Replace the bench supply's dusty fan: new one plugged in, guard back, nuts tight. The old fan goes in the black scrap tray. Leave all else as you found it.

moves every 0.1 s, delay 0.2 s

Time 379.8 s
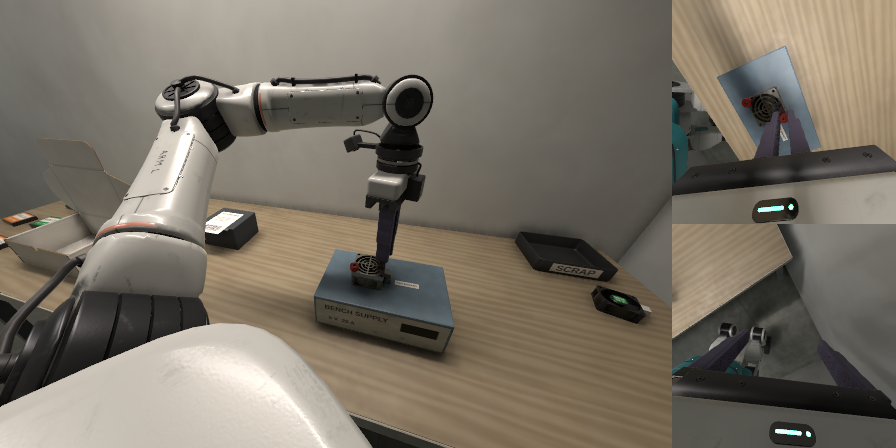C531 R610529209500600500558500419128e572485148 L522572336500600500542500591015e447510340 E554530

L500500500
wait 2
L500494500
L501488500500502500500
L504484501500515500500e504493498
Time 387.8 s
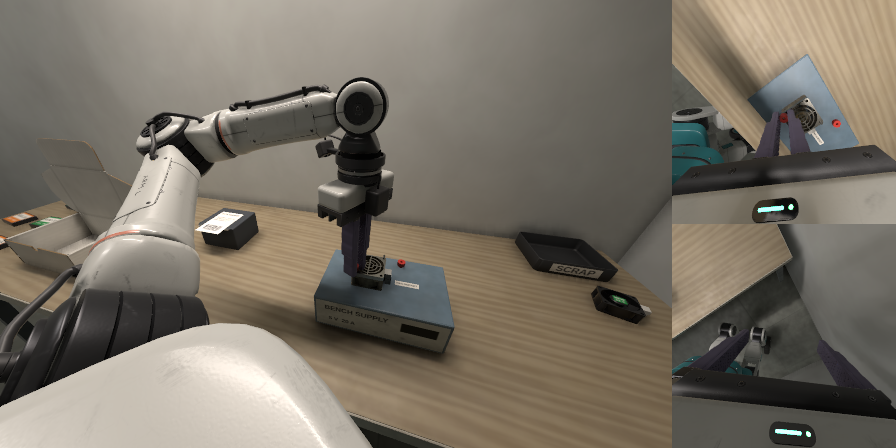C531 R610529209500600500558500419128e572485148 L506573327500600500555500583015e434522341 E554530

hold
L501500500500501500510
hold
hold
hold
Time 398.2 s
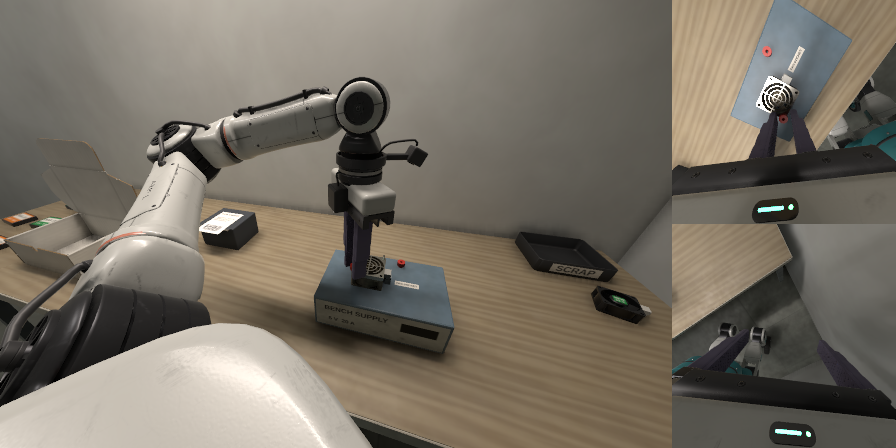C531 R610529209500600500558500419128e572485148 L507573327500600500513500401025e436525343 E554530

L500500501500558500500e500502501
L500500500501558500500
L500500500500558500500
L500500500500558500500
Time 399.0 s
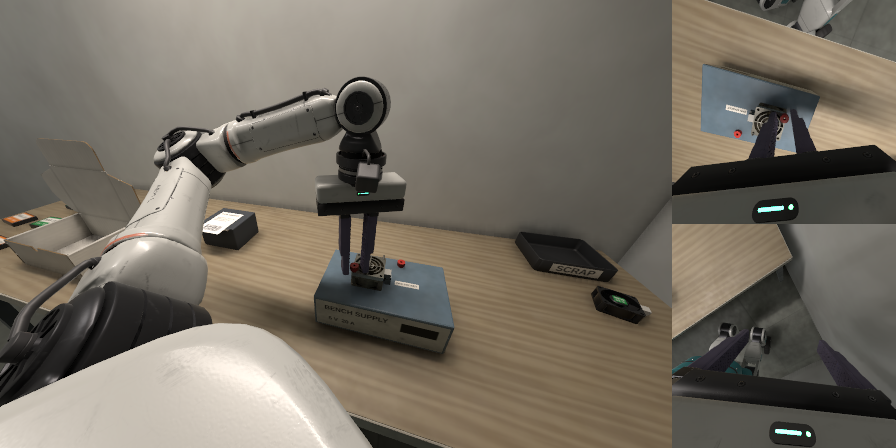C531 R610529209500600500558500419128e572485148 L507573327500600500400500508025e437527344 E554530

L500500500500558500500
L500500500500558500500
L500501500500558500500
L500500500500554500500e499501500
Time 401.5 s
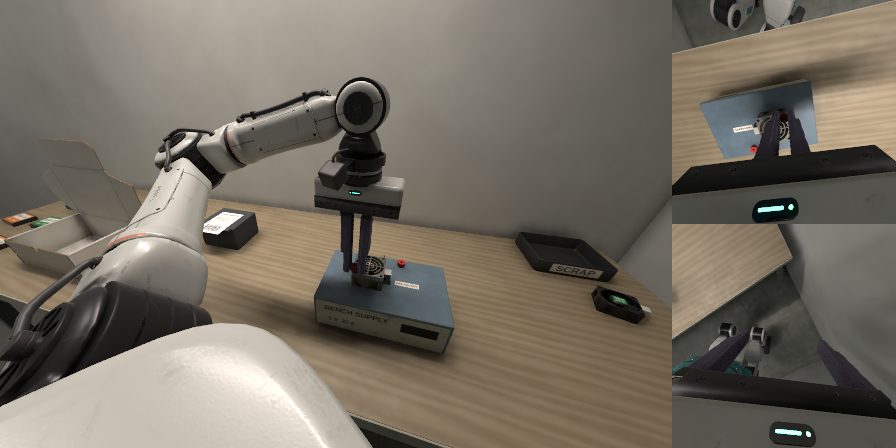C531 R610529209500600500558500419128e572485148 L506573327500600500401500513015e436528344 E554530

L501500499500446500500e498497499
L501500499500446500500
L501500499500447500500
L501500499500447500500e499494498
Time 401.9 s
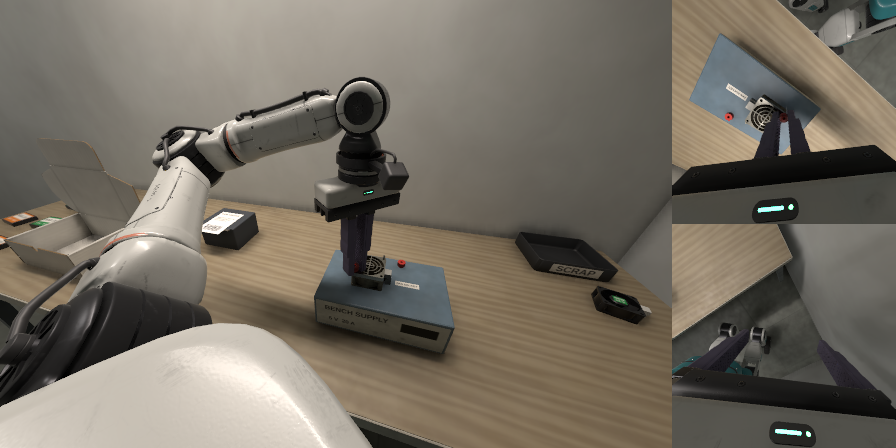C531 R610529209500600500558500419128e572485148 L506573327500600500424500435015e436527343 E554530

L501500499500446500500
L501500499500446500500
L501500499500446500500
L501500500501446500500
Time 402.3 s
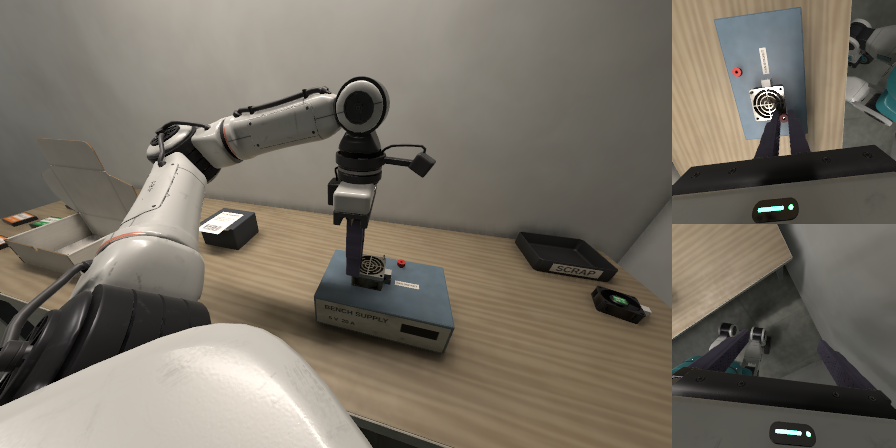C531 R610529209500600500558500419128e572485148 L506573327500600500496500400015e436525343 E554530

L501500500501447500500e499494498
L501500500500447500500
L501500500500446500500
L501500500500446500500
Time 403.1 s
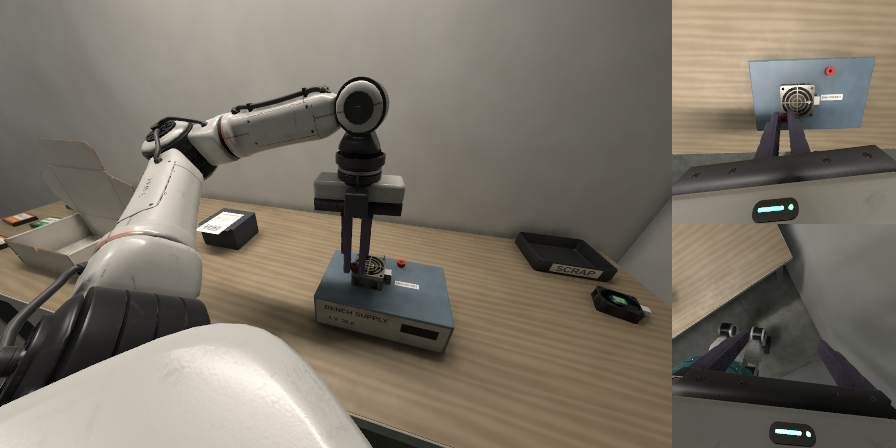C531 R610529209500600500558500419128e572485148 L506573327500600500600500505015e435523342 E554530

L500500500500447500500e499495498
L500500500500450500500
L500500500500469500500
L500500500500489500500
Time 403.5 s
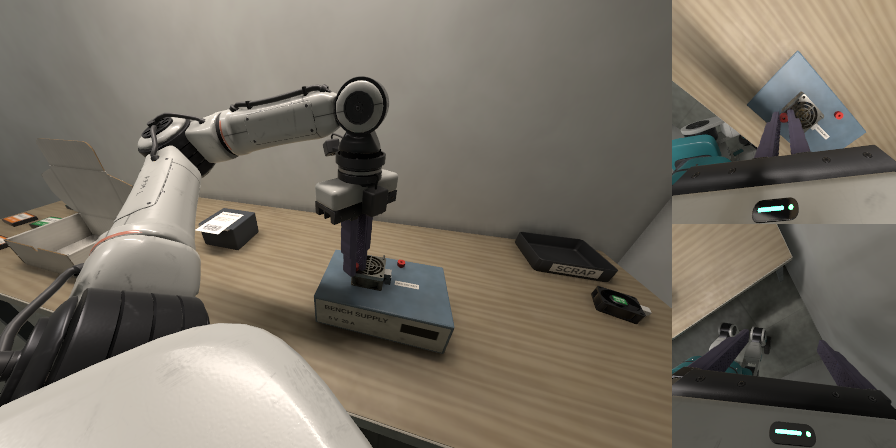C531 R610529209500600500558500419128e572485148 L506573327500600500565500576015e434522341 E554530

hold
hold
L500500500500501500510
hold
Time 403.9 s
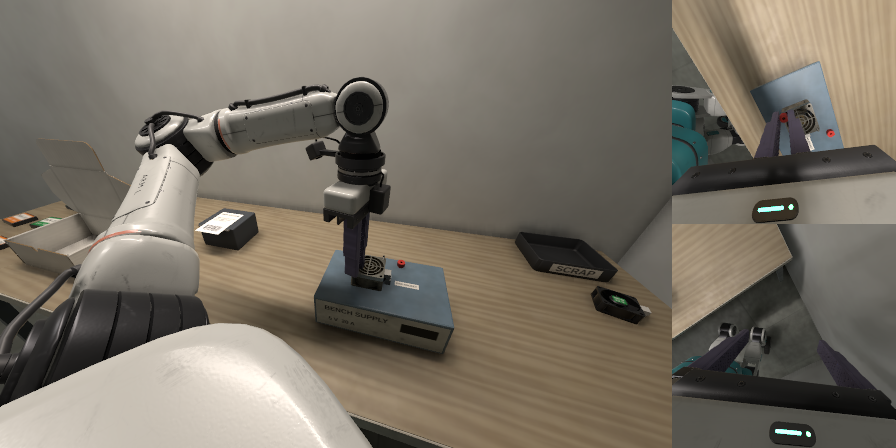C531 R610529209500600500558500419128e572485148 L506573327500600500550500587015e434522341 E554530

hold
hold
L500500500500504500500
L500500500500524500500
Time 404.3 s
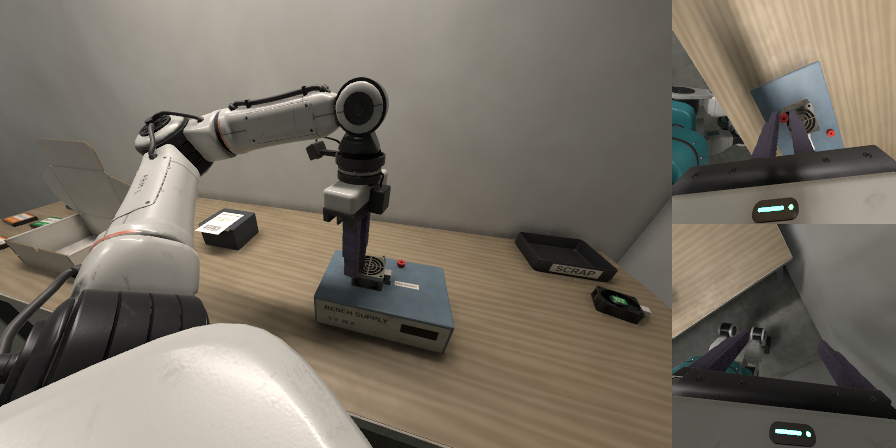C531 R610529209500600500558500419128e572485148 L507573327500600500550500586025e434522341 E554530

L500500500500546500500
L500500500500556500500e501500500
L500500500500558500500
L500499500500558500500
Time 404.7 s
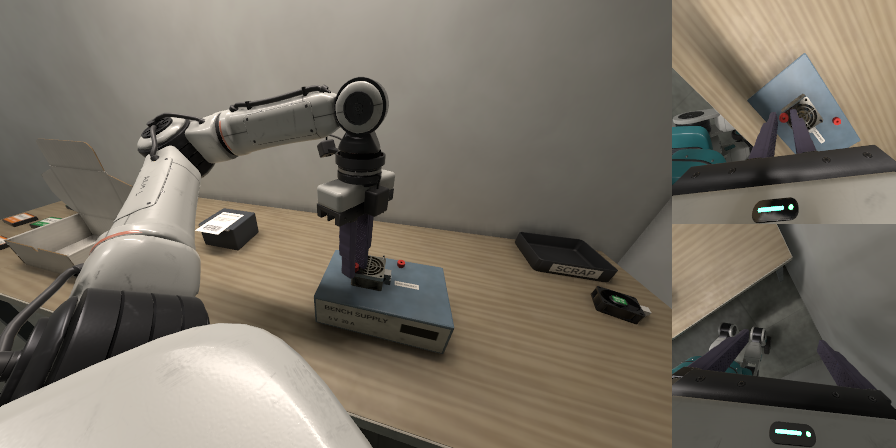C531 R610529209500600500558500419128e572485148 L506573327500600500584500554025e434522342 E554530

L500500500500558500500
L500500500500558500500
L500500500500558500500e501500500
L500500500500558500500
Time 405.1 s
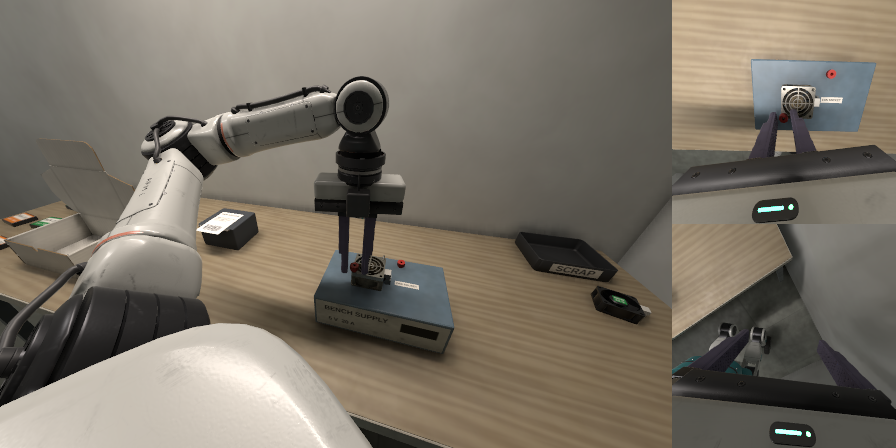C531 R610529209500600500558500419128e572485148 L506573327500600500595500468025e435524342 E554530

L500500500501558500500
L500501500501558500500
L500500500500558500500e501500500
L500500500500558500500
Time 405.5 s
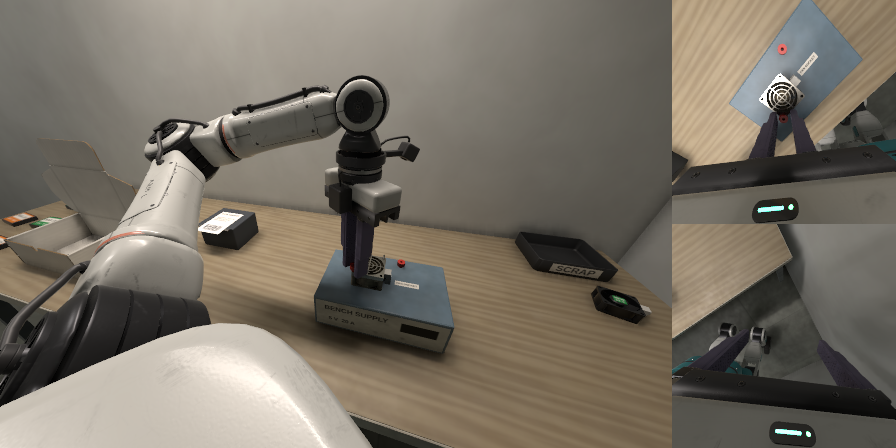C531 R610529209500600500558500419128e572485148 L507573327500600500534500406025e436525343 E554530

L500500500500558500500
L500500500500558500500
L500500500500557500500
L500500500501557500500e500500500
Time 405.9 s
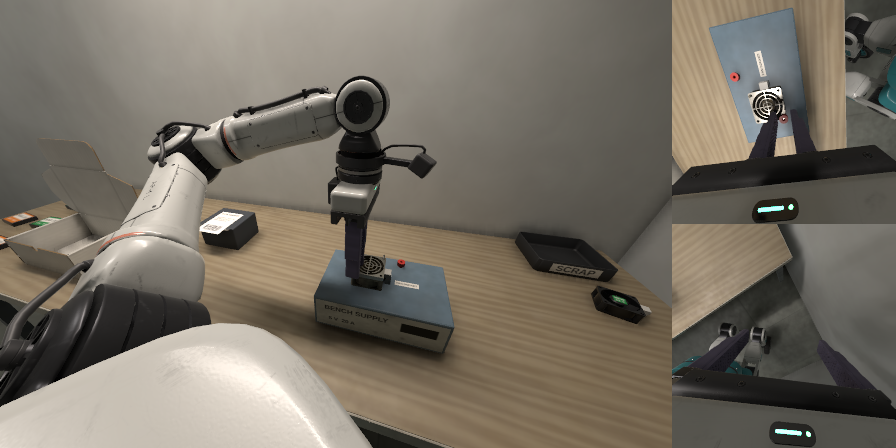C531 R610529209500600500558500419128e572485148 L507573327500600500448500414025e436526343 E554530

L500500500501558500500
L500500500500558500500
L500500500500558500500
L500500500500558500500e500500500
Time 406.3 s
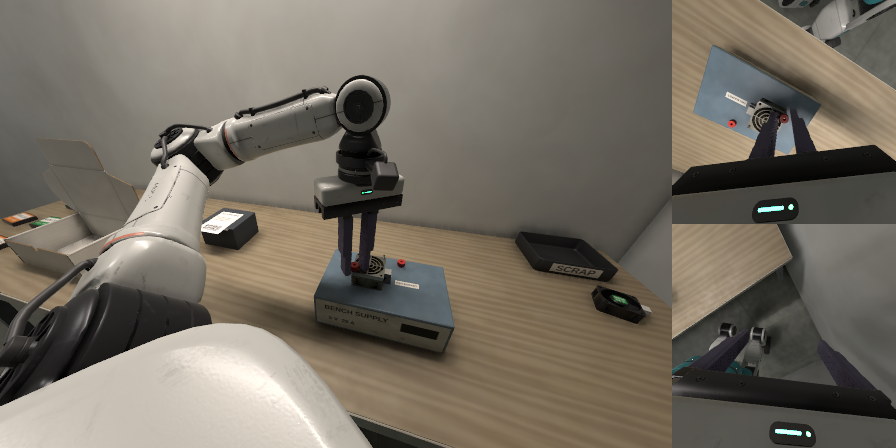C531 R610529209500600500558500419128e572485148 L507573327500600500401500486025e437527344 E554530

L500500500500558500500
L500500500500558500500
L500501500500558500500
L500500500500558500500e500500500
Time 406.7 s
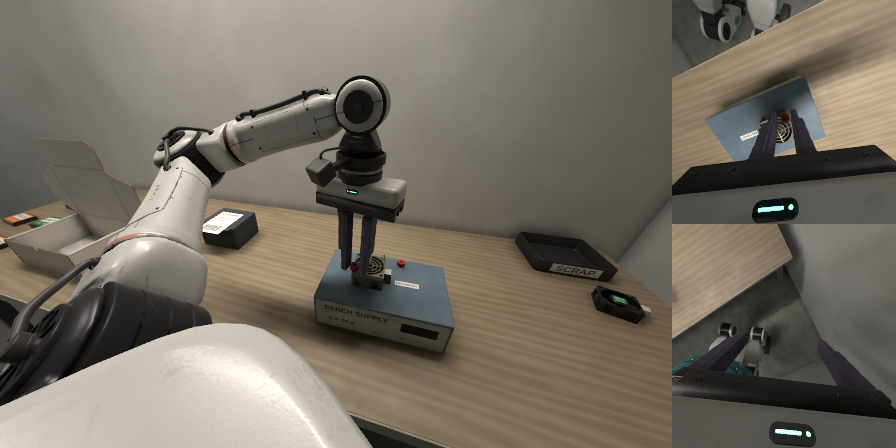C531 R610529209500600500558500419128e572485148 L507573327500600500427500568025e437528344 E554530

L500500500500554500500
L500500500500533500500
L500500500500511500500
hold
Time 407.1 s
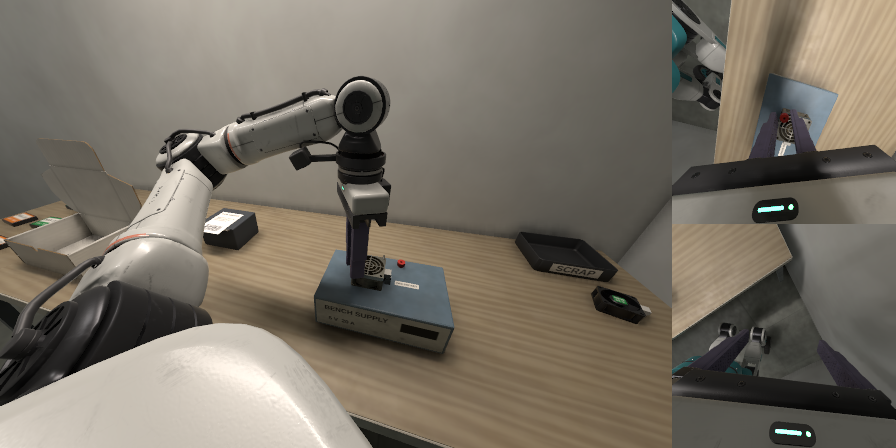C531 R610529209500600500558500419128e572485148 L507573327500600500500500600025e437529344 E554530

hold
L500500500500499500475
hold
L500500500500500500500
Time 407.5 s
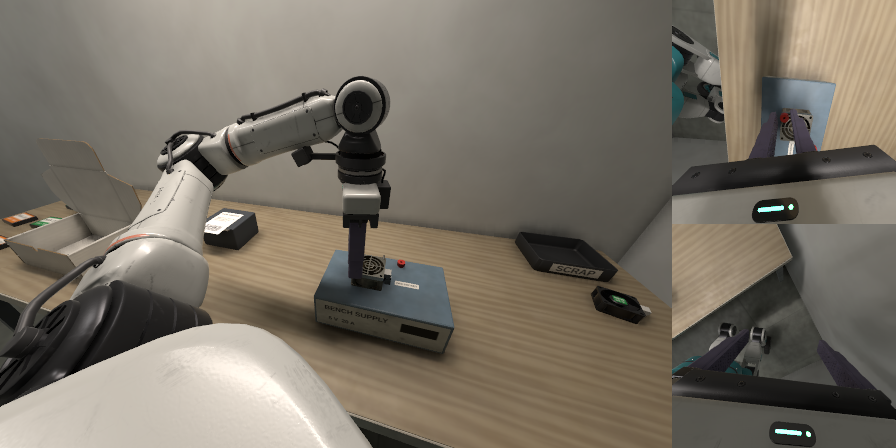C531 R610529209500600500558500419128e572485148 L507573327500600500504500600025e437529344 E554530

hold
L500500500500496500500
L500500500499477500500
L500500500499457500500
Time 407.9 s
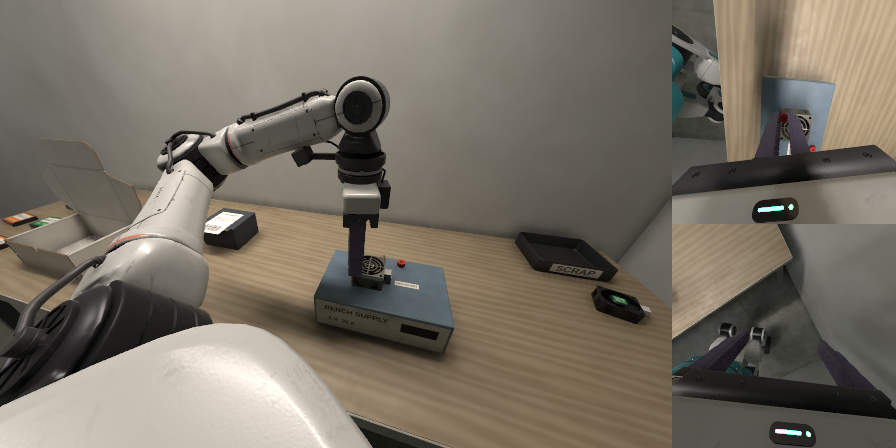C531 R610529209500600500558500419128e572485148 L507573327500600500501500600014e437529344 E554530

L500500499500448500500
L500500499500447500500e499497499
L500500499500447500500
L500500499500446500500
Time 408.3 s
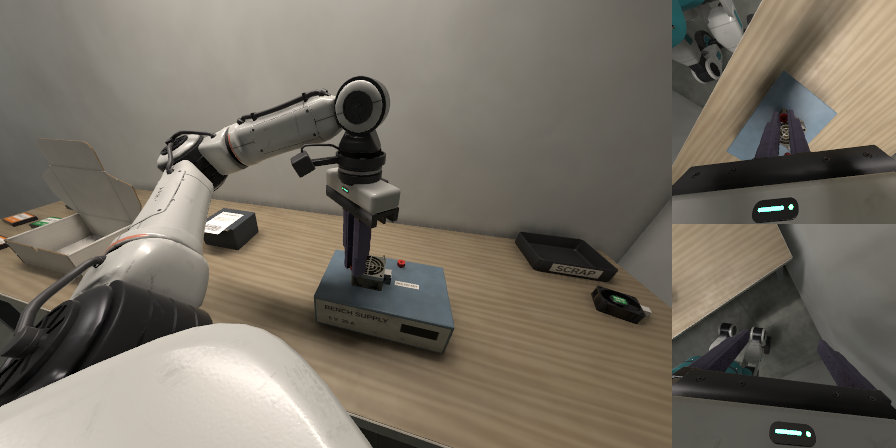C531 R610529209500600500558500419128e572485148 L507573327500600500434500575014e437529344 E554530

L500500499500446500500e499497499
L500500499500446500500
L501500499500446500500
L501500499500446500500e499496499
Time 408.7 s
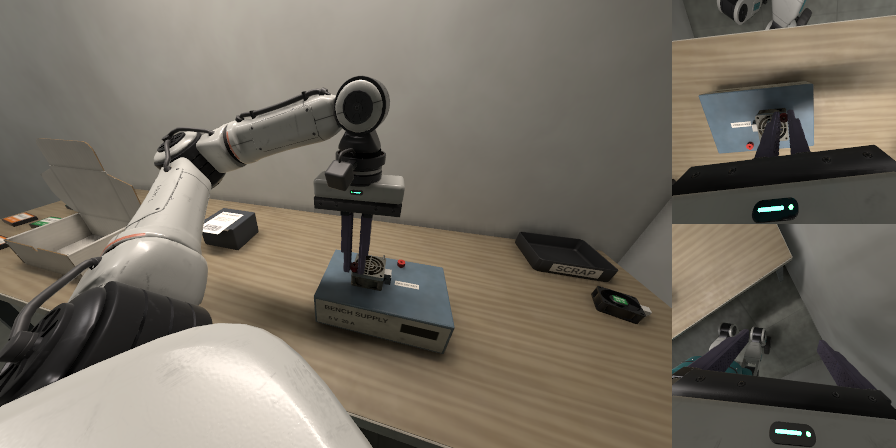C531 R610529209500600500558500419128e572485148 L506573327500600500400500502014e437528344 E554530

L501500499500447500500
L501500499500447500500
L501500499500446499500e498496498
L501500499500446499500
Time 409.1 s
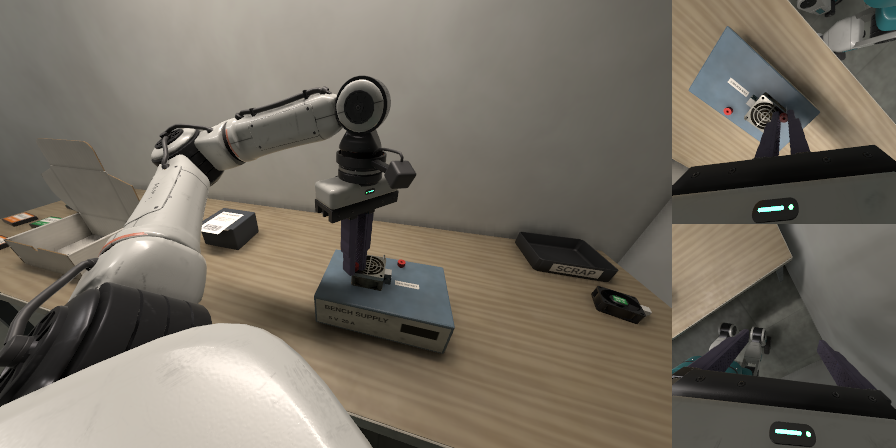C531 R610529209500600500558500419128e572485148 L506573327499600500431500428014e437527343 E554530

L501500499500446500500
L501500499500446500500
L501500499500447499500e497496498
L501500500500447499500
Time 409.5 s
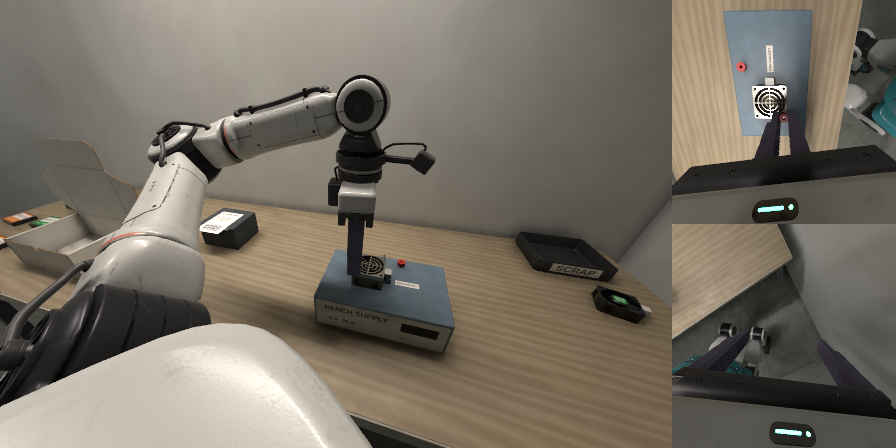C531 R610529209500600500558500419128e572485148 L506573327499600500507500400014e436525343 E554530

L501500500500446500500
L501500500500446500500
L501500500500446500500e499497499
L501500500500446500500
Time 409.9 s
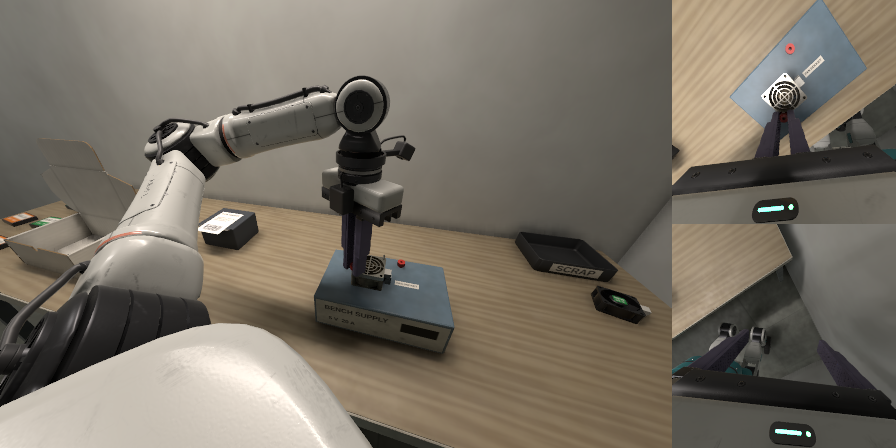C531 R610529209500600500558500419128e572485148 L506573327500600500578500437014e435524343 E554530

L501500500500446500500
L501500500500446500500e498495498
L501500500500446500500
L501500500500447500500
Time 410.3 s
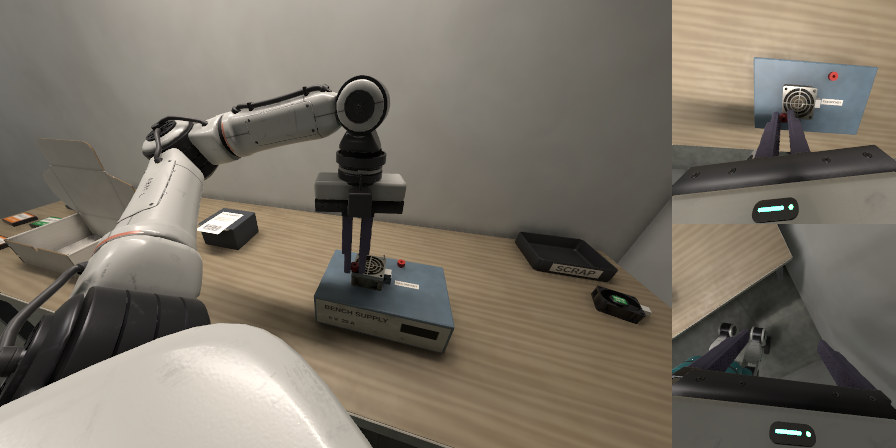C531 R610529209500600500558500419128e572485148 L506573327500600500599500515014e435523342 E554530

L500500500500447500500
L500500500500450500500e498496498
L500500500500469500500
L500500500500489500500
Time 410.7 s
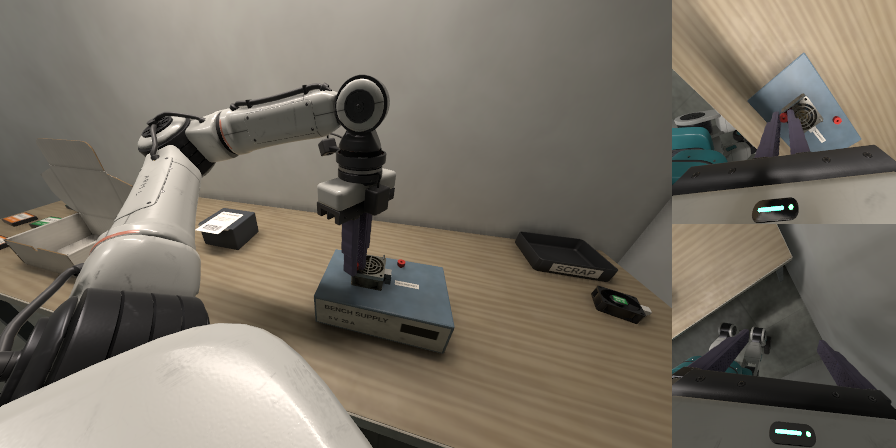C531 R610529209500600500558500419128e572485148 L506573327500600500558500582014e434521341 E554530

hold
hold
hold
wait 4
L499500499500500500511
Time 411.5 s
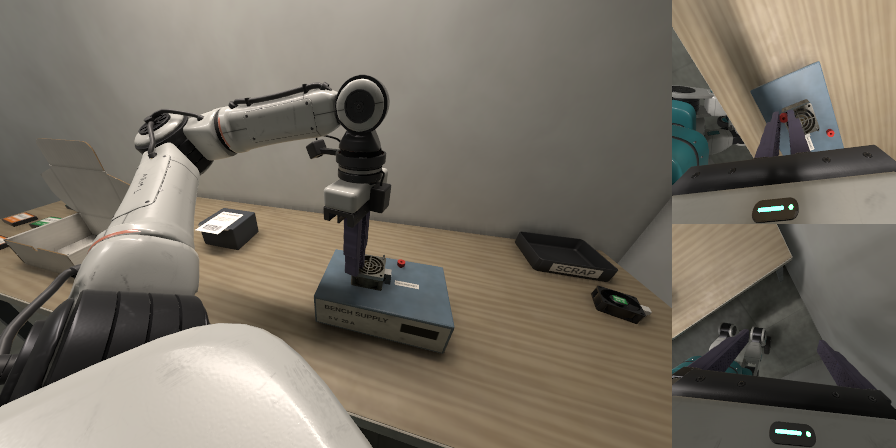C531 R610529209500600500558500419128e572485148 L506573327500600500550500587014e434521341 E554530

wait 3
L500500500
hold
L500500500500513500500
L500500500500535500500
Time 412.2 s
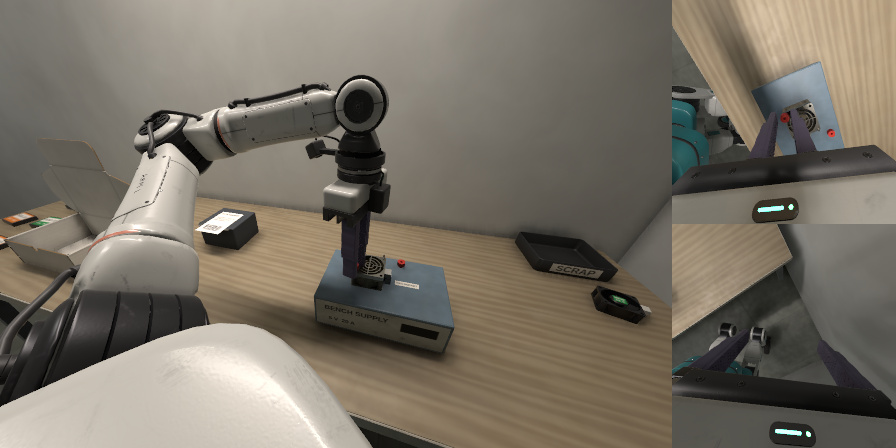C531 R610529209500600500558500419128e572485148 L506573327500600500550500587025e434521341 E554530

L500500500500549500500
L500500500500554500500e500502501
L500500500500555500500
L500500500500554500500
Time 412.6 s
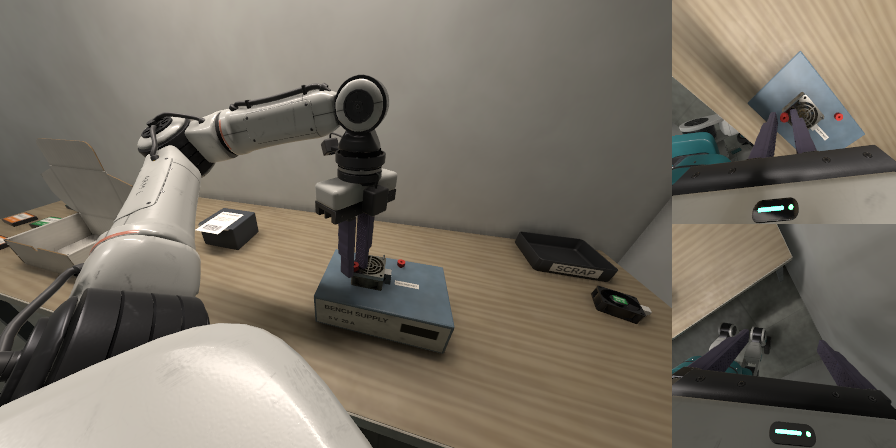C531 R610529209500600500558500419128e572485148 L506573327500600500588500547025e435523342 E554530

L500500501500554500500e501500500
L500500500500554500500
L500500499500554500500
L500500500500554500500
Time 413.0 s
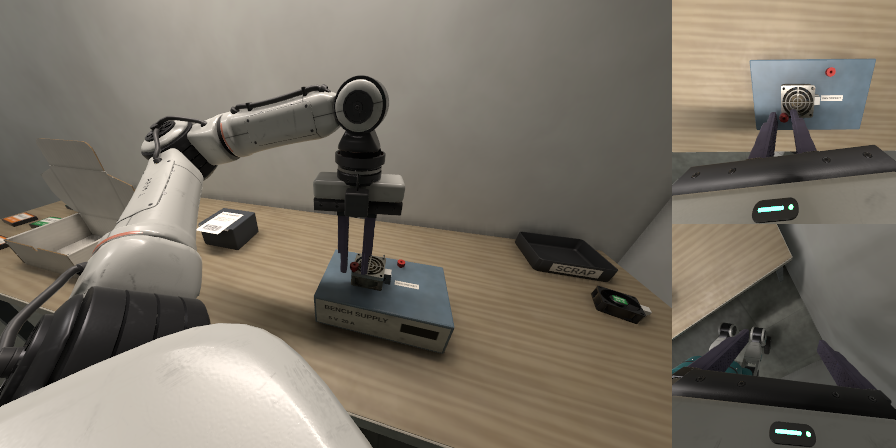C531 R610529209500600500558500419128e572485148 L506573327500600500594500466025e435523342 E554530

L500500501500554500500
L500500500500554500500e502502501
L500500500500555500500
L500500500501555500500e501500500
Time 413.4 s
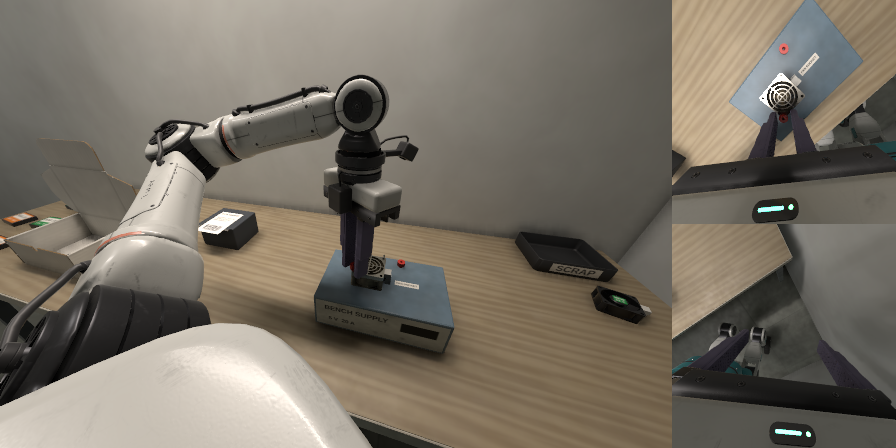C531 R610529209500600500558500419128e572485148 L506573327500600500538500408025e436525343 E554530

L500500500501554500500
L500500500500554500500
L500500500500554500500
L500500500500554500500e500500500
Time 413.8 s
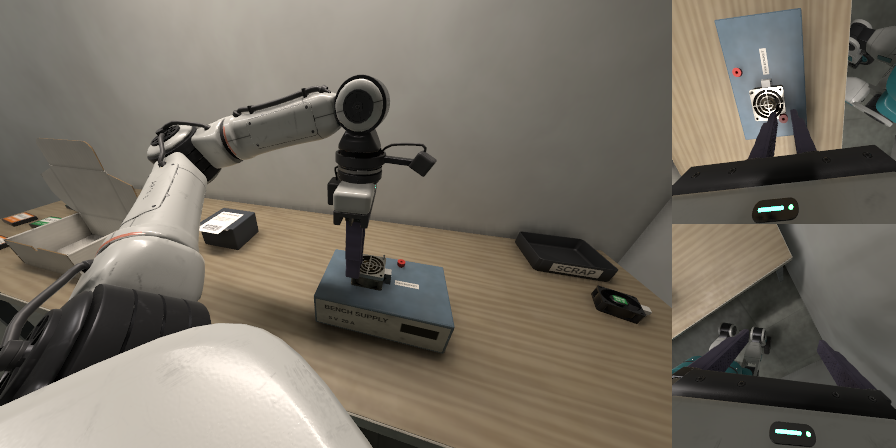C531 R610529209500600500558500419128e572485148 L506573327500600500456500410025e436526343 E554530

L500500500500554500500
L500500500500554500500
L500500501500554500500
L500500500500554500500e500500500
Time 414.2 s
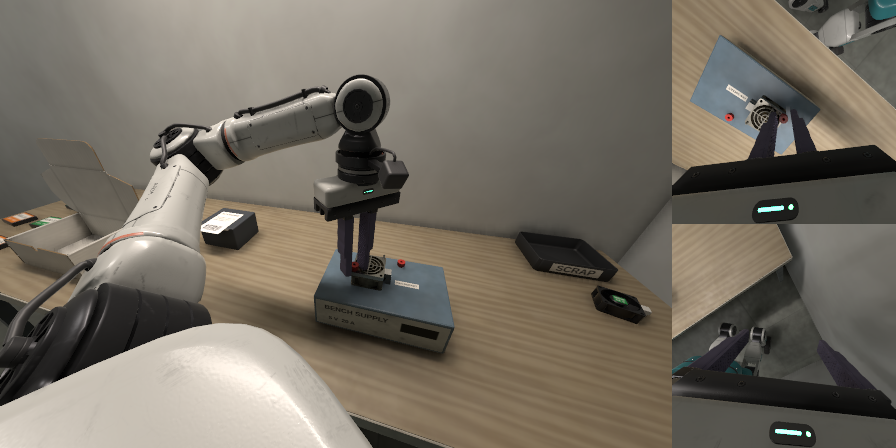C531 R610529209500600500558500419128e572485148 L506573327500600500404500472025e436527344 E554530

L500500500500554500500
L500500500500555500500
L500500500500555500500
L500500500500554500500
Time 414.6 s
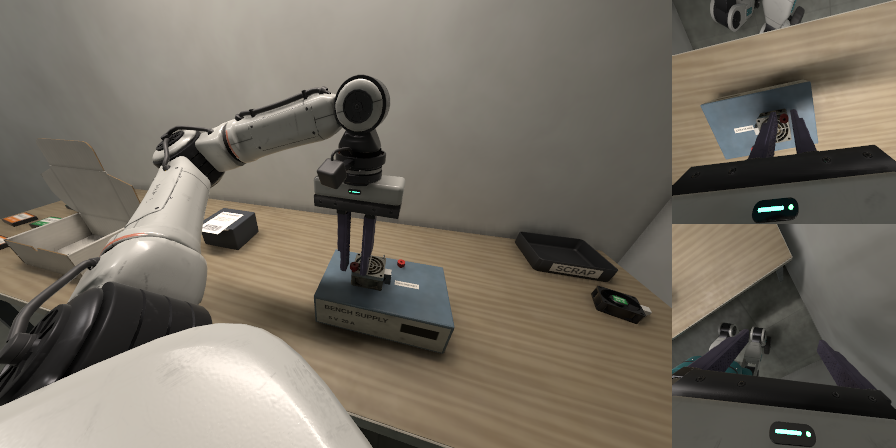C531 R610529209500600500558500419128e572485148 L506573327500600500415500552025e437528344 E554530

L500500500500541500500e499500500
L500500500500520500500
hold
hold
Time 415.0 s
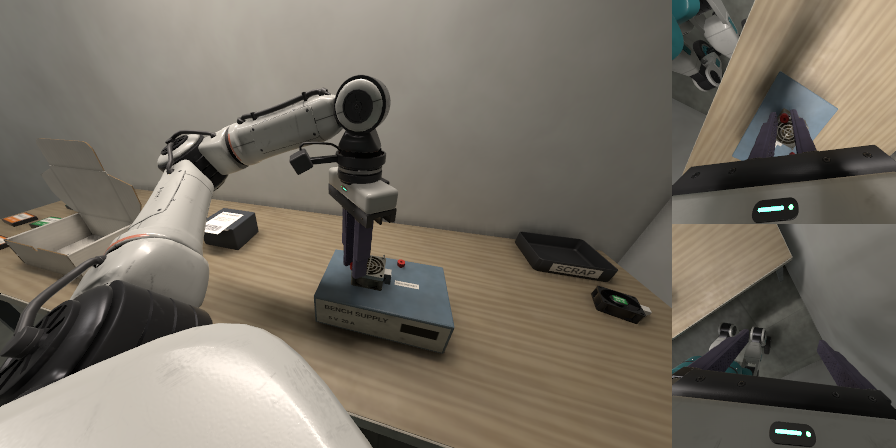C531 R610529209500600500558500419128e572485148 L506573327500600500467500594025e437529344 E554530

L500500500500499500475
hold
hold
hold
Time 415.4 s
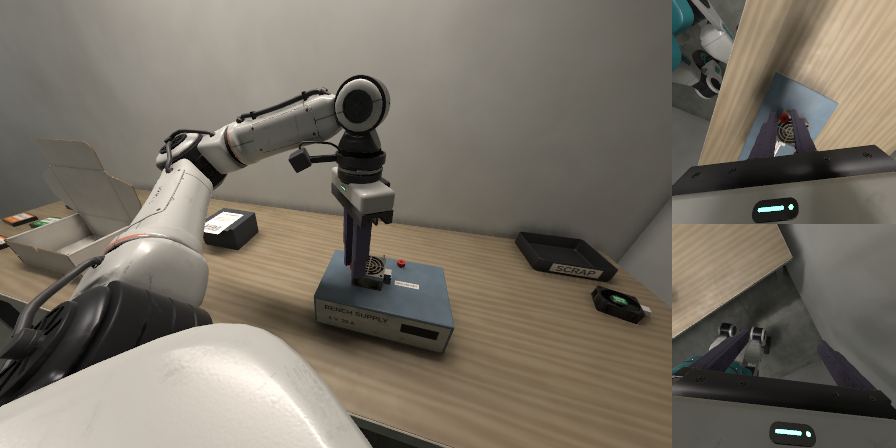C531 R610529209500600500558500419128e572485148 L506573327500600500468500595025e437529344 E554530

hold
hold
L500500499500496500500
L500500499500477500500
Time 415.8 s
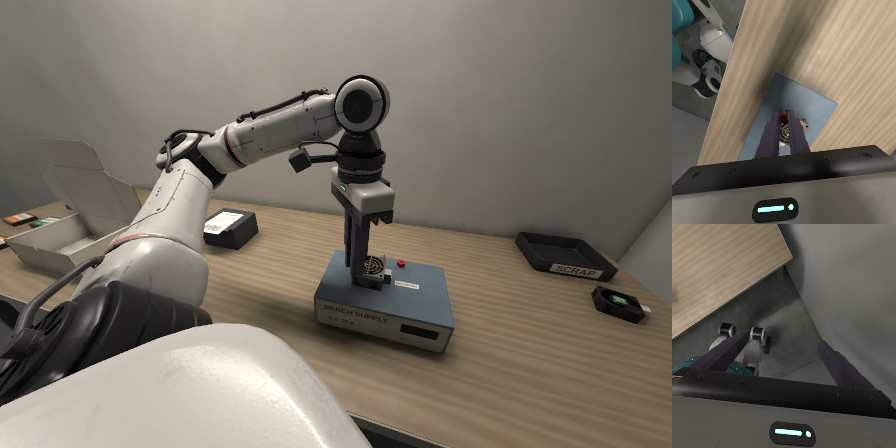C531 R610529209500600500558500419128e572485148 L506573327500600500468500595014e437529344 E554530

L500500499500457499500
L500500499500448499500
L500500499499446500500e498497499
L500500499499445500500
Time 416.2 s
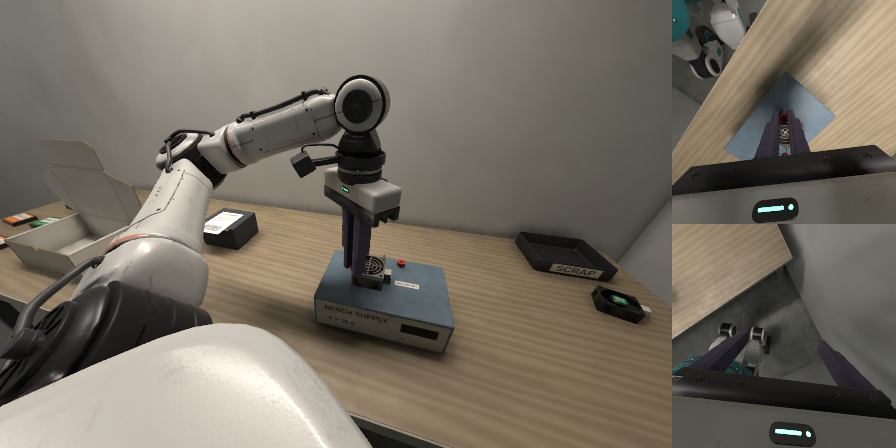C531 R610529209500600500558500419128e572485148 L506573327500600501430500572014e437529344 E554530

L500500499500445500500
L500500500500446500500e499497499
L500500500500446500500
L500500500500446500500
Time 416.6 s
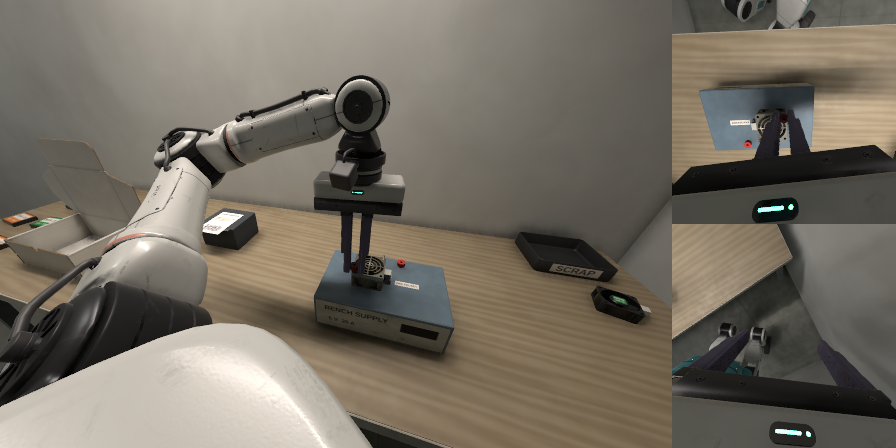C531 R610529209500600500558500419128e572485148 L506573327500600500400500496014e436527344 E554530

L500500499500446500500e498497499
L500500499500446500500
L500500499500447500500
L500500499500446500500e498497499
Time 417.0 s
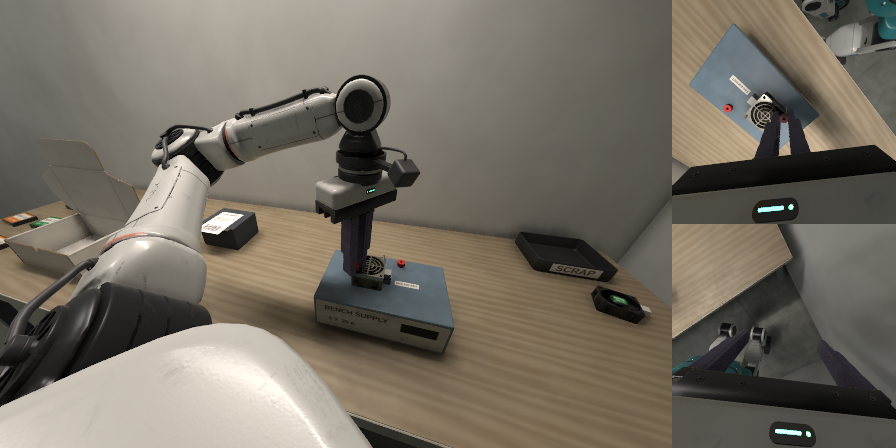C531 R610529209500600500558500419128e572485148 L506573327500600500436500423014e436526343 E554530

L500500499500446500500
L500500499500446500500
L500500499500446500500e498498499
L500500499500446500500
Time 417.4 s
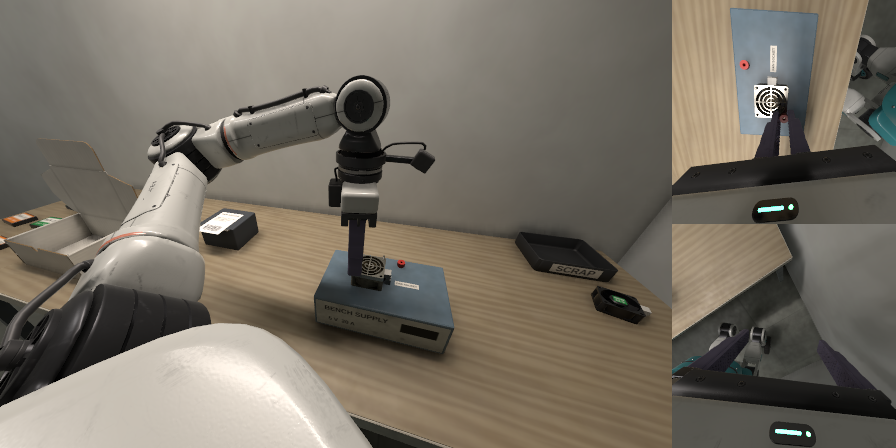C531 R610529209500600500558500419128e572485148 L506573327500600500513500401014e436525343 E554530

L500500499500446500500e498496498
L500500499500446500500
L500500499500447500500
L500500499500447500500
